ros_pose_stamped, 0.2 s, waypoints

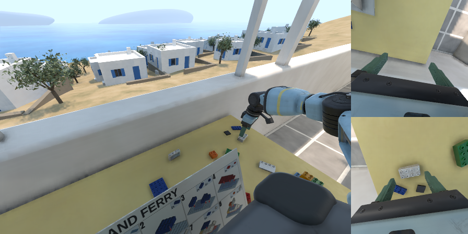R 470 -670 60, 1 0 -100, -20 98 0, 77. L 463 368 399, 1 0 -100, 0 100 0, 110. Base. Head -31 37. Camera 200 -45 573, 69 -41 -60, -51 -86 0
right_pose: {position: {x: 0.4697, y: -0.6701, z: 0.0601}, orientation: {x: -0.103, y: 0.995, z: -0.002, w: 0.004}}
right_gripper: {position: 0.0773}
left_pose: {position: {x: 0.4633, y: 0.3676, z: 0.3989}, orientation: {x: 0.000, y: 1.000, z: 0.000, w: 0.005}}
left_gripper: {position: 0.1100}
base: {forward: 0.0000, left: 0.0000, turn_left: 0.000}
head: {pan: -0.541, tilt: 0.642}

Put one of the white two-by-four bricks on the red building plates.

right_pose: {position: {x: 0.4684, y: -0.6705, z: 0.0481}, orientation: {x: -0.102, y: 0.995, z: -0.002, w: 0.005}}
left_pose: {position: {x: 0.4632, y: 0.3676, z: 0.3989}, orientation: {x: 0.000, y: 1.000, z: 0.000, w: 0.005}}
base: {forward: -0.0001, left: -0.0001, turn_left: 0.000}
